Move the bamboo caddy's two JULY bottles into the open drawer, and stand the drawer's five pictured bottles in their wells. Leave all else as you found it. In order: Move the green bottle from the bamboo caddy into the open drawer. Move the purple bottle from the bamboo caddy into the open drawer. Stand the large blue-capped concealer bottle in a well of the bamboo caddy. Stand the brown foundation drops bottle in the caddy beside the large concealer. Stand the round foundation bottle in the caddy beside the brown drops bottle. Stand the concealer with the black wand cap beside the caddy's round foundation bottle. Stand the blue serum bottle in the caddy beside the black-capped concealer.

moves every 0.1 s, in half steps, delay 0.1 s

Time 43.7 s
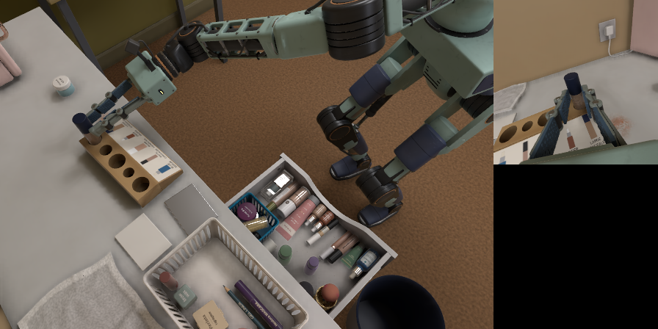C560 R412653367421529445443500582027e539595371

hold
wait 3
R500502500500500500510
R500502500500500500506
hold
hold
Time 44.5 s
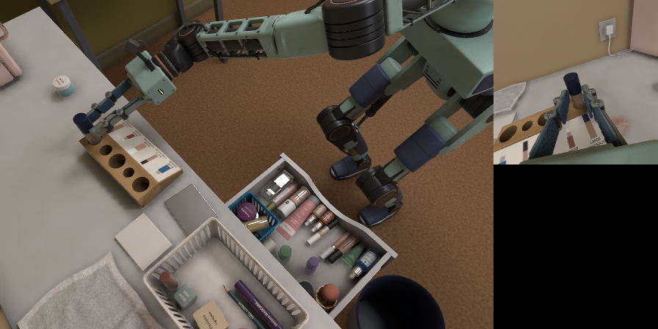C560 R412653367422529445443500582033e539595371

R505498503
R517494511
R535490520501500498500
R555488526504500498500
R572488521509502494500
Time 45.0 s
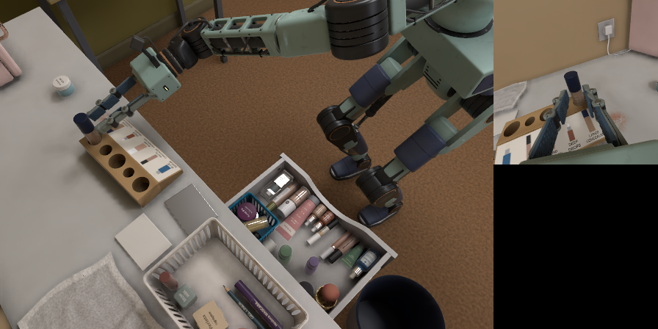C560 R416652370422530446443500582033e541593369

R589494503515504484500
R598498485521504478500
R604502480525504476500
R602504479526504474500
R602508476526504474500
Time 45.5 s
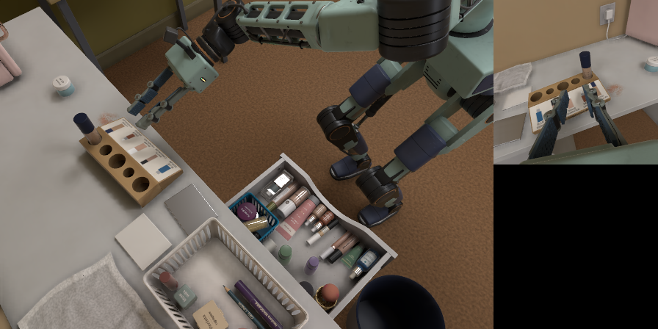C560 R440651370426549454445495583033e557580354

R602514471526506474500e599458450
R598520466528506475500e596466460
R594524461527504477500e593468467
R591532459525504476500e586476475
R589538455525504476500
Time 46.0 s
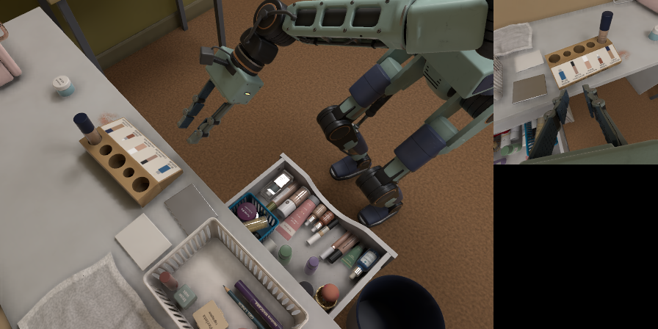C560 R467655362437573472447486584033e582569342

R583542454526504479500
R583544449526504479500e566498486
R582546448524504478500e563514484
R581546450524504478500e557534482
R579546452523504479500
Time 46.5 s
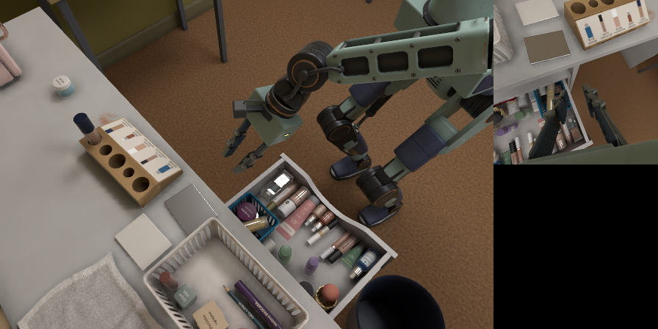C560 R493668348455589496446477581033e605570336

R581544453523506479500
R582544451524506478500
R581546453524504478500
R578552453523504479500e523564491
R573558457523506479500
